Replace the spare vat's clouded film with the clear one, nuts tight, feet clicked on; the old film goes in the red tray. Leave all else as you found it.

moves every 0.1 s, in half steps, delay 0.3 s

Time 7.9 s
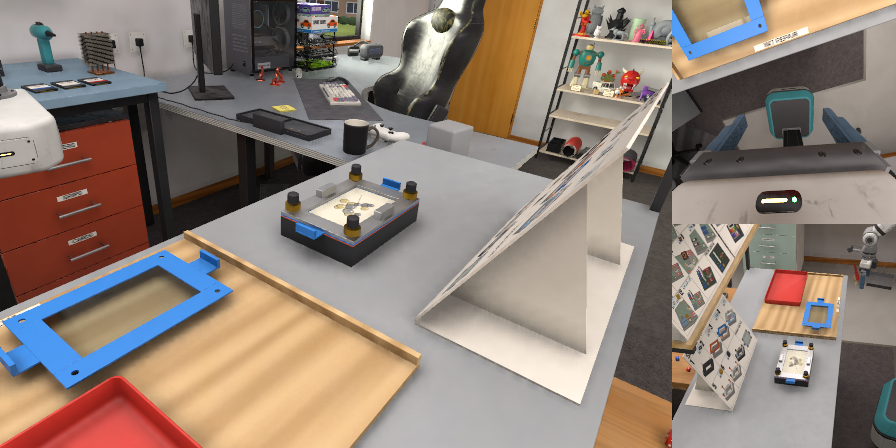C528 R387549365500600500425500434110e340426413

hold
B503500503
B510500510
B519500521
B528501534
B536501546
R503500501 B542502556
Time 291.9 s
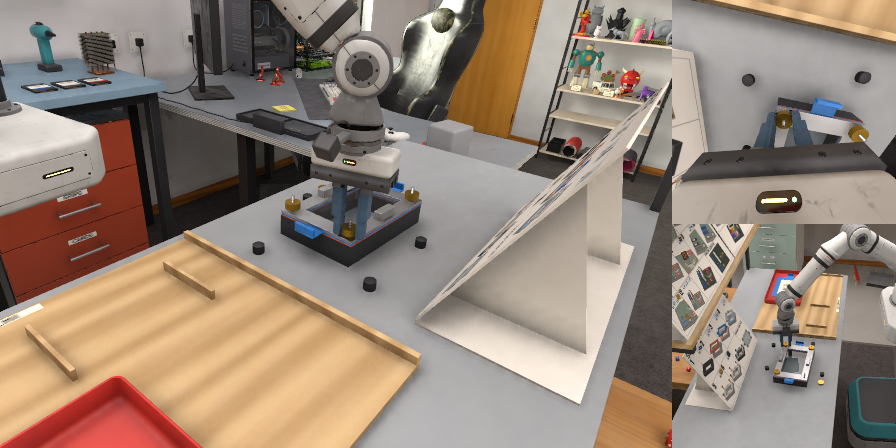C528 R508581392500600500410500543022e436464399

R500500500500504500516
hold
hold
hold
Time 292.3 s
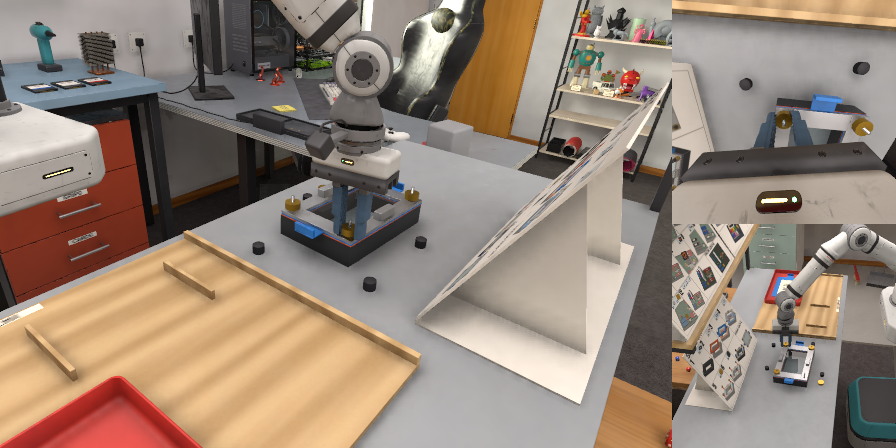C528 R508581392500600500412500548022e436464399

R500496500500496500500
R499482504500478500500
R497464511500456500500
R495458529500432500500
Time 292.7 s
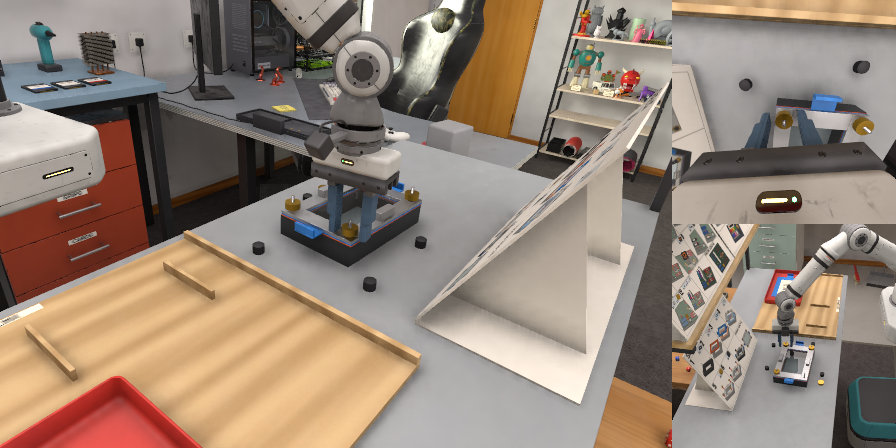C528 R508581392500600500413500549038e436464399

R491462549500414500500
R488478573500404500500
R483492590501402502500
R482498599501400502500
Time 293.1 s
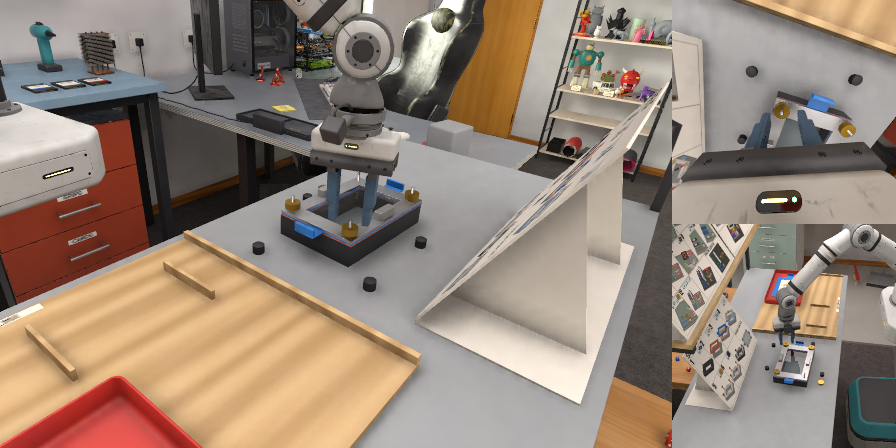C528 R507573398500600500400500504038e432459403

R483500600500398500500
R483500600500398500500
R483500600500400500500
R483500600501400502500
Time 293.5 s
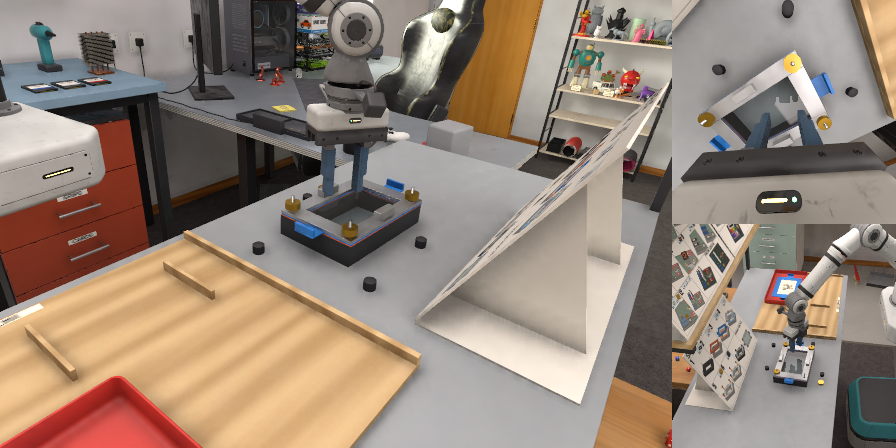C528 R504572418500600499424500436038e430456413

R481500597501400502500
R483504588502410499500
R486512574502424499500
R491532549500450500500
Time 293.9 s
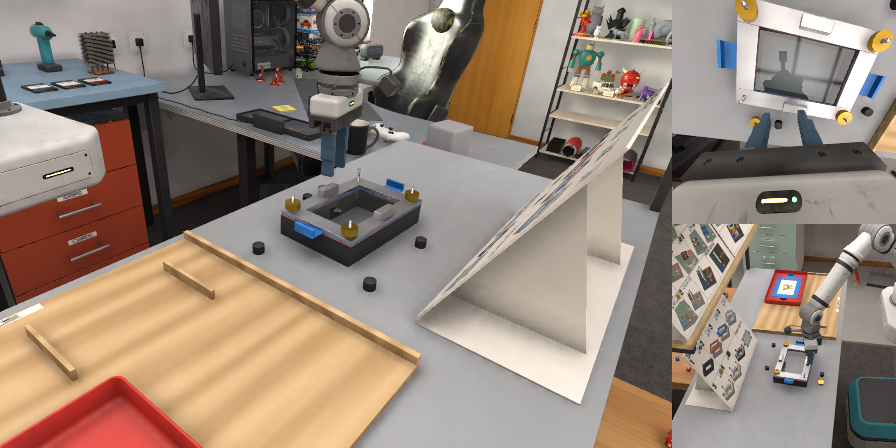C528 R501572436500600499478499402038e428456424

R496550527500474500500
R499550509500490500500
R501536502
R500518500
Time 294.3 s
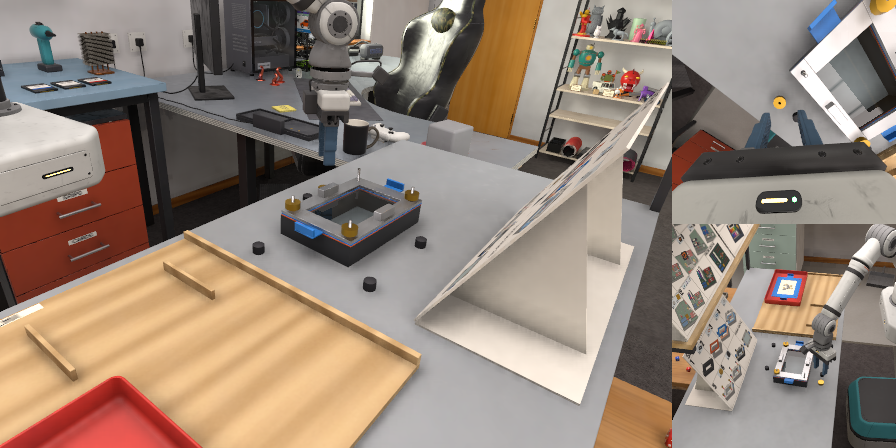C528 R498577450500600499525499403038e430460430

hold
hold
hold
R500500500
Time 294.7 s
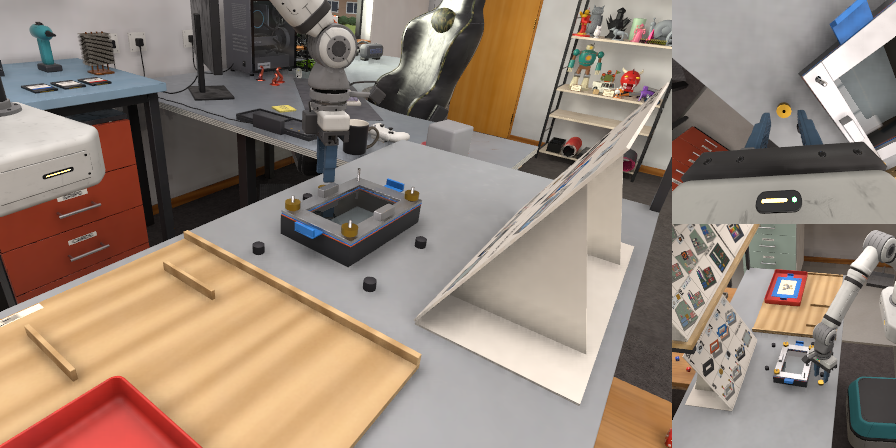C528 R498583451500600499528499404038e432463431

hold
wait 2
R500516500503500501500
R500532500
R500538500
